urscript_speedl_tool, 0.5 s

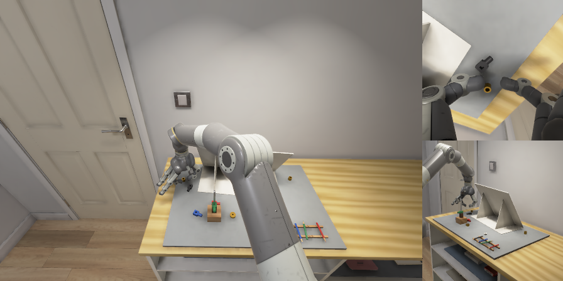R -132 698 606, -1 100 -3, -88 -2 -47, 24, tips 0 -25 158, 30 125 157, 0 23 160, -30 122 160. Base. Camera 1574, 0 59 81, 100 0 0

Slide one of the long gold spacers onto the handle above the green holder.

speedl(in_tool([-0.104, -0.010, 0.030, 0.00, -0.01, -0.02]), a=5)
rq_move(215)
set_thumb([0.000, 0.000, 0.000])
set_index([0.000, 0.000, 0.000])
set_middle([0.000, 0.000, 0.000])
set_ring([0.000, -0.002, 0.002])
set_base([0.000, 0.000, 0.000])
